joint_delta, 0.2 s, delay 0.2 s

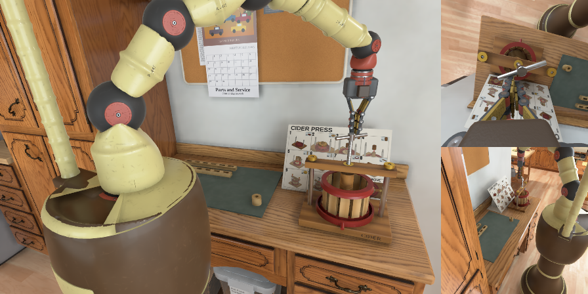R joints 36 41 20 59 1 60 120, 638 -433 341, 0 2 -100, -39 92 2, 0. Torso joints 415. Base. Camera -343 -541 699, 76 52 -39, 53 -84 -9

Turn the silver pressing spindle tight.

R546460523544500470272500 B500500500
